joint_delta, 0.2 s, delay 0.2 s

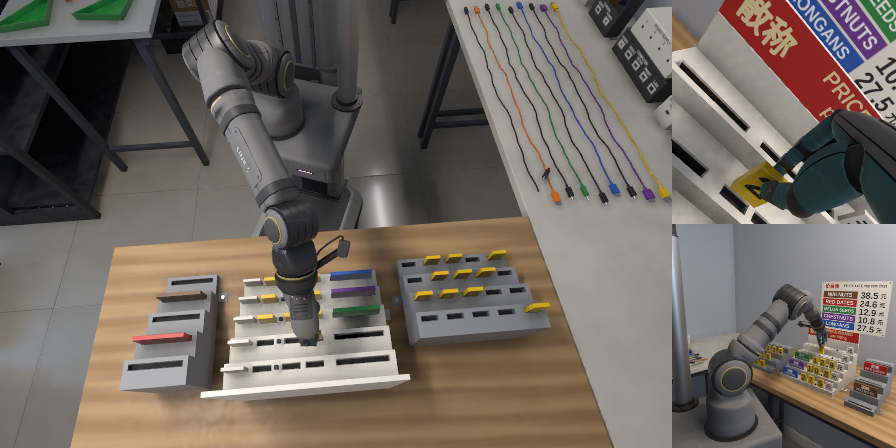R joints 1 41 45 78 -57 36 42, 588 281 987, 9 3 -100, 93 35 10, 0, tips 13 31 104, 14 47 105, 6 38 53. Torso joints 524. Base. Camera 683 362 1625, -43 -14 -89, -29 96 -1

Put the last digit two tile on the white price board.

R496504491505496495512500t501508497i501493497m500499501 B500500500
